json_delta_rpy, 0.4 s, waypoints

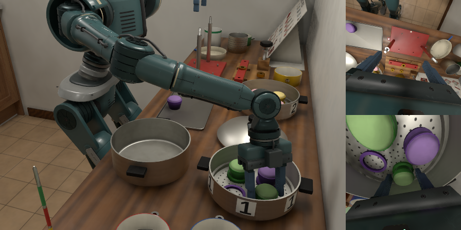R 626 -421 31, 17 -27 -95, 82 58 -2, 63. L 282 281 298, 0 0 -100, 0 100 0, 110. Base. Camera 601 -1021 552, -27 83 -49, 95 32 0

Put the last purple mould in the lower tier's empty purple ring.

{"right": {"position": {"x": -4.7, "y": 5.3, "z": 49.3}, "rotation": {"roll": 0.4, "pitch": 0.1, "yaw": -1.0}}, "left": {"position": {"x": 0.2, "y": 0.2, "z": -0.1}}, "base": {"forward": 0.0, "left": 0.1, "turn_left": 0.0}}
